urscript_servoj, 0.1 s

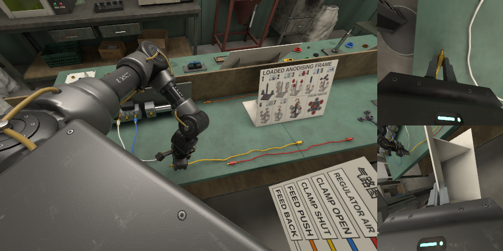R joints 86 93 -82 130 -64 29 105, 331 -376 319, 6 62 -78, 53 -69 -50, 3. L joints 77 23 -126 119 -68 -20 139, 304 234 46, -16 16 -97, 72 69 0, 15. Torso joints 871. Base. Head 33 55. Camera 111 38 736, 48 31 -82, 54 -84 0
servoj([1.4990, 1.6185, -1.4384, 2.2707, -1.1119, 0.5068, 1.8243]) # right
rq_move(249) # right
servoj([1.3399, 0.3975, -2.1985, 2.0831, -1.1787, -0.3531, 2.4339]) # left
rq_move(220) # left
set_torso([0.871])
set_base([0.000, 0.000, 0.0000])
set_head([0.5736, 0.9606])

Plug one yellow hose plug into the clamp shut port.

servoj([1.5007, 1.6183, -1.4363, 2.2733, -1.1117, 0.5107, 1.8303]) # right
rq_move(255) # right
servoj([1.3622, 0.5199, -2.2211, 2.2122, -1.1819, -0.3884, 2.3829]) # left
rq_move(255) # left
set_base([0.000, 0.000, -0.0002])
